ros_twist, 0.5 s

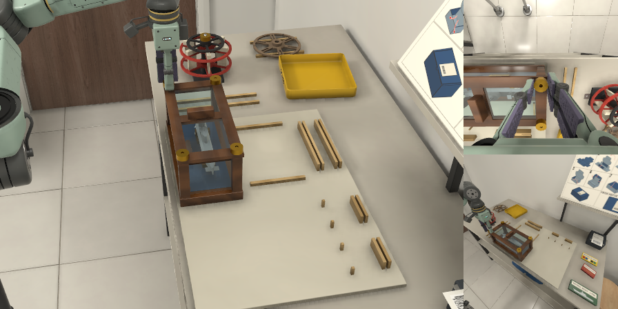R 562 285 152, -1 0 -100, 3 100 0, 24. Base. Camera 458 -913 891, 16 76 -62, 98 -20 0

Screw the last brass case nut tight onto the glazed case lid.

twist: {linear: {x: 0.000, y: -0.001, z: -0.001}, angular: {x: 0.00, y: 0.00, z: 1.31}}
gripper: {position: 0.033}
cmd_vel: {linear: {x: 0.000, y: 0.000}, angular: {z: 0.000}}
